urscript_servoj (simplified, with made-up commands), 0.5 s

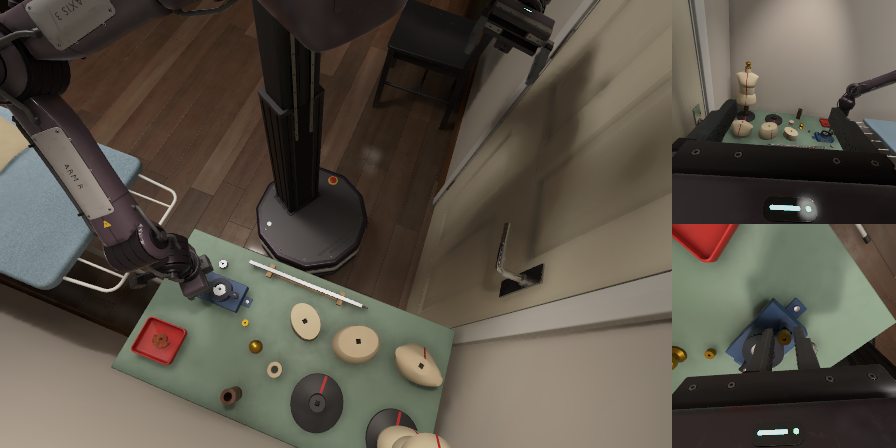R joints -48 61 7 91 -45 -20 -11, 189 -498 64, 0 0 -100, -98 19 0, 23. L joints -38 29 38 140 -65 30 -136, 326 149 483, 40 -91 -7, -91 -41 10, 110. Torso joints 932. Base. Camera 500 -417 886, -26 31 -92, 63 77 8
right: servoj([-0.8434, 1.0569, 0.1199, 1.5805, -0.7804, -0.3427, -0.1993])
right: rq_move(201)
left: servoj([-0.6631, 0.5027, 0.6639, 2.4467, -1.1295, 0.5318, -2.3679])
left: rq_move(0)
set_torso([0.932])
set_base([0.000, 0.000, 0.0000])

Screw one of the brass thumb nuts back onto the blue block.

right: servoj([-0.8057, 1.3133, -0.1680, 1.6087, -0.5850, -0.2124, -1.0710])
set_base([0.000, 0.000, -0.0002])
